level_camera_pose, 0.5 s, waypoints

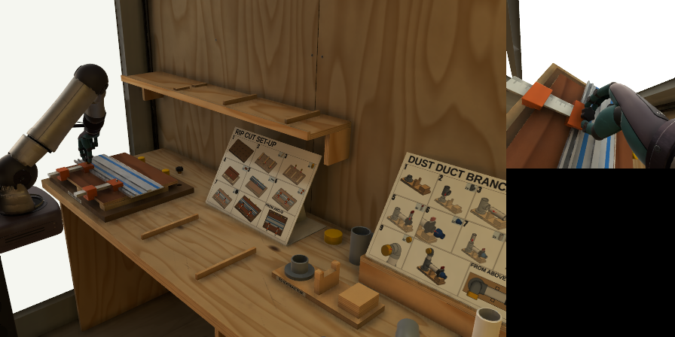R -666 709 1893, 1 100 -1, -59 1 81, 25, tips 15 25 124, 24 65 125, 6 66 125, -10 41 61, -21 40 56. Base. Camera 811, 0 37 93, 100 1 0
R334677723501600499441501581025t500500500i500500500m500500500r500500500l500500500 B500500500

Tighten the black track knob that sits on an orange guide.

R334678723500600500510500599010t501504499i499497499
